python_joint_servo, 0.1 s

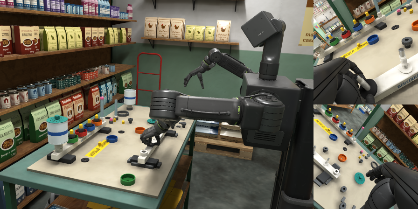R joints -65 72 92 123 88 -81 16, 363 -450 284, 0 0 -100, 100 0 0, 81, tips 13 -10 103, 18 89 104, 3 90 105, -11 90 102, -24 88 86. L joints 92 12 -114 103 44 -63 116, 501 -66 66, 1 -21 -98, -100 -3 0, 18, tips 14 -18 91, 14 -59 92, 5 -37 55, -8 -35 48, -18 -34 44. Torso joints 756. Base. Camera 207 1061 598, 23 -93 -28, -97 -25 5
right.servo_j([-1.128, 1.258, 1.614, 2.154, 1.541, -1.411, 0.273])
right.gripper.move(0.081)
right.move_thumb(0.013, -0.010, 0.103)
right.move_index(0.018, 0.089, 0.104)
right.move_middle(0.003, 0.090, 0.105)
right.move_ring(-0.011, 0.090, 0.102)
right.move_little(-0.024, 0.088, 0.086)
left.servo_j([1.612, 0.211, -1.998, 1.793, 0.765, -1.106, 2.021])
left.gripper.move(0.018)
left.move_thumb(0.014, -0.018, 0.091)
left.move_index(0.014, -0.059, 0.092)
left.move_middle(0.005, -0.037, 0.055)
left.move_ring(-0.008, -0.035, 0.048)
left.move_little(-0.018, -0.034, 0.044)
torso.move(0.756)
base.move(0.000, 0.000, 0.000)

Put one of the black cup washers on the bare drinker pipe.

left.servo_j([1.611, 0.210, -1.998, 1.792, 0.764, -1.105, 2.021])
left.gripper.move(0.016)
left.move_index(0.014, -0.058, 0.092)
left.move_ring(-0.008, -0.035, 0.049)
